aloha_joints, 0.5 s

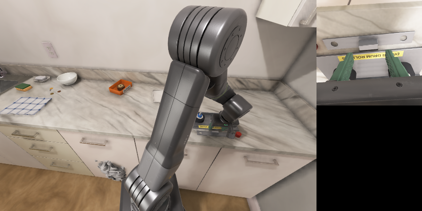R joints 55 28 99 19 41 -55, 311 -383 54, 31 -7 -95, 22 98 0, 58. Torso joints 466. Base. Camera -86 -13 600, 75 -10 -66, -13 -99 0
[0.960, 0.481, 1.719, 0.329, 0.722, -0.961, 0.53, 0.466, 0.000, 0.000, 0.000]

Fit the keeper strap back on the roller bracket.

[0.960, 0.510, 1.727, 0.338, 0.690, -0.978, 0.53, 0.466, 0.000, 0.000, 0.000]
